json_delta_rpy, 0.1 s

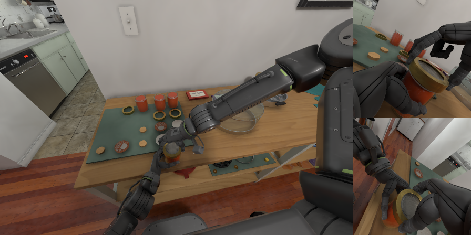R 372 -47 862, -1 -1 -100, 39 92 -1, 68, tips 9 2 105, 20 82 105, 5 83 105, -8 35 47, -18 35 43. L 375 -43 809, 35 -89 -29, -93 -36 0, 65, tips 12 -2 104, 17 -82 106, 4 -78 106, -11 -78 103, -23 -77 91. Base. Head -11 45. Camera 132 -15 1281, 69 -14 -71, -19 -98 0

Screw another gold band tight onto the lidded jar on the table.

{"right": {"position": {"x": 0.2, "y": 0.5, "z": 0.4}, "rotation": {"roll": 0.2, "pitch": -0.2, "yaw": -12.0}, "grip": 0.66}, "left": {"position": {"x": 0.1, "y": -0.4, "z": -0.3}, "rotation": {"roll": 0.0, "pitch": 0.0, "yaw": 3.5}, "grip": 0.62}}
